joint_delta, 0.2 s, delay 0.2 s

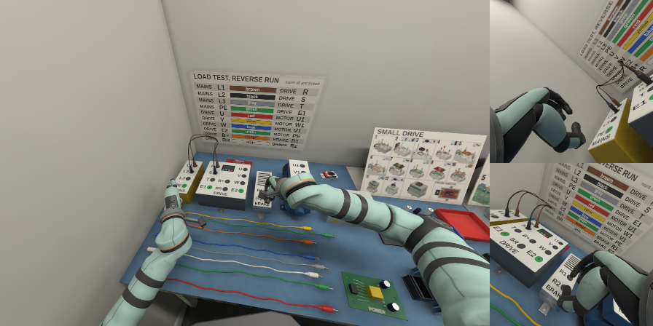R joints 45 50 -45 126 59 -99 118, 472 -129 147, 11 29 -95, 98 -20 5, 10, tips 15 23 90, 15 55 92, 6 37 62. L joints 13 15 -27 111 -43 -61 86, 538 184 136, 79 18 -58, -55 -18 -81, 10, tips 15 -24 91, 14 -56 92, 5 -37 63. Torso joints 267. Base. Head -7 36. Camera 132 -11 602, 74 -10 -66, -12 -99 1

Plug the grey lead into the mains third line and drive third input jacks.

R503580451579619302558501t501500500i500501500m500500500 L502532500579728361224500t500500500i500500500m500500501 B500500500
